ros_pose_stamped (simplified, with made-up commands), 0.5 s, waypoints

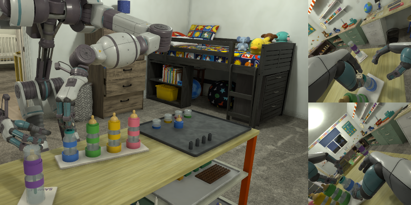R 505 -297 97, 64 73 -25, 75 -66 -1, 72, tips 22 12 153, 29 105 154, 6 104 154. L 567 -224 157, -1 0 -100, -65 76 0, 21, tips 21 -37 153, 29 -78 154, 5 -79 154. Base. Camera 1442 -705 509, -66 70 -27, 72 69 4
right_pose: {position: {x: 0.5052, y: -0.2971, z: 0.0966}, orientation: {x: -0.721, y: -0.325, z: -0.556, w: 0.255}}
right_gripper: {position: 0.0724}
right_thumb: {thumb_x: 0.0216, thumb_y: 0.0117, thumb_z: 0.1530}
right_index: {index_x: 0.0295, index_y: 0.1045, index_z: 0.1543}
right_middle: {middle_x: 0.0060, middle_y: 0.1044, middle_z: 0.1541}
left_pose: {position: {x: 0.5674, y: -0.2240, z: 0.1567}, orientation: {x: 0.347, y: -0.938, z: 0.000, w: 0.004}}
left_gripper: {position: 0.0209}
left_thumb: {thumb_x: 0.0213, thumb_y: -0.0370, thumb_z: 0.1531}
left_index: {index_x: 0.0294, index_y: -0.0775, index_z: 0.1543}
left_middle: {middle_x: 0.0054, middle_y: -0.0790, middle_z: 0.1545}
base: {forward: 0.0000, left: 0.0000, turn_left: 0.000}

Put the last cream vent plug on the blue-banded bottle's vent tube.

right_pose: {position: {x: 0.5049, y: -0.2964, z: 0.0965}, orientation: {x: -0.723, y: -0.319, z: -0.559, w: 0.251}}
right_gripper: {position: 0.0732}
right_thumb: {thumb_x: 0.0215, thumb_y: 0.0121, thumb_z: 0.1530}
right_index: {index_x: 0.0295, index_y: 0.1044, index_z: 0.1543}
right_middle: {middle_x: 0.0060, middle_y: 0.1048, middle_z: 0.1541}
left_pose: {position: {x: 0.5674, y: -0.2240, z: 0.1387}, orientation: {x: 0.350, y: -0.937, z: -0.002, w: 0.001}}
left_gripper: {position: 0.0053}
left_thumb: {thumb_x: 0.0214, thumb_y: -0.0526, thumb_z: 0.1489}
left_index: {index_x: 0.0293, index_y: -0.0684, index_z: 0.1511}
left_middle: {middle_x: 0.0065, middle_y: -0.0724, middle_z: 0.1515}
base: {forward: 0.0003, left: 0.0003, turn_left: 0.000}
